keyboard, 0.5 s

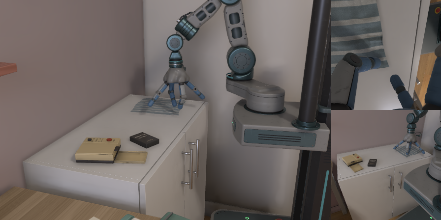R 48 457 1405, 4 100 -8, 40 -9 -91, 33, tips 0 -26 158, 124 0 138, 0 26 158, -124 0 138. Camera 506, 0 33 95, 100 1 0

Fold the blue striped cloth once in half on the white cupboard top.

> a20 r24 w89 i2 e16 z20 thumb 0 -3 0
